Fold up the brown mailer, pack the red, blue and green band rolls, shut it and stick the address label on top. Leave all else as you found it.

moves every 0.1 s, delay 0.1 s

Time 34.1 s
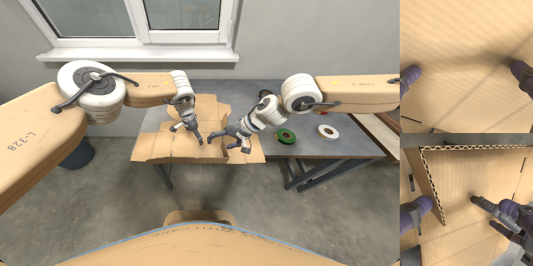C552 R520612324450586508414450497067t500457642i500541643e603534301 L496630349513599509440500580094t500555646i500444646e455538303 E500552

R477505480500500495500 Li500525502
R487503484
R495501492500500500500
R507488500500506501500t500505495i500488488 Li500525501
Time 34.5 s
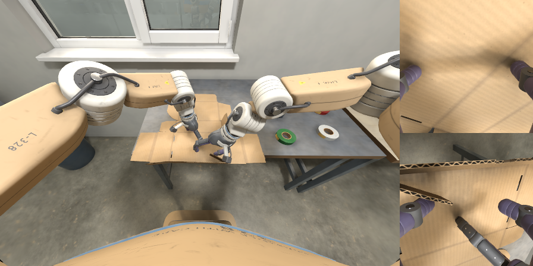C552 R510615317458590508409458498065t500459642i500541643e590533305 L496629349513599509440500580094t500555646i500444646e455538304 E500552

R522465504500517502500t500511489 Li500526501
R541458504499526503500t500510489i500490490e541472483 Lt500493501
R559472502499529503500i500499497
R571491500499530503500t500502500i500498499
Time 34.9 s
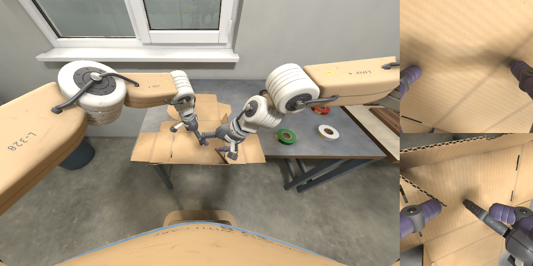C552 R518604319458589517412456516043t500469633i500529631e599526302 L496629349513599509440500580094t500555646i500444646e455537304 E500552

R574501499499529503500t500499506i500492497
R571514494498529503500t500492506i500499500 Lt500492501
R562530490499529503500t500500498e545523460 Li500526501
R547546490499529503500t500504494i500496499e530532470
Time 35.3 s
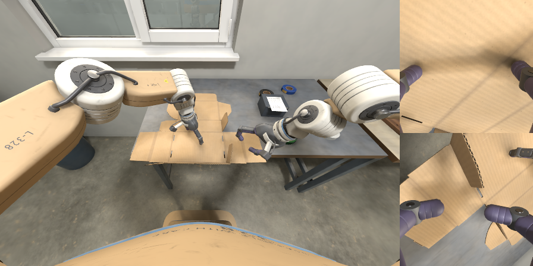C552 R551605318465587534432452555042t500467636i500525630e628531283 L496628349513599509440500580094t500556646i500445646e454537304 E500552

R534560493499529503500t500504494i500502500e516541480
R519552496499522502500t500499498i500500499e505536491
R508527498500512501500t500500499i500504501e501517496
Rt500501500e499505498
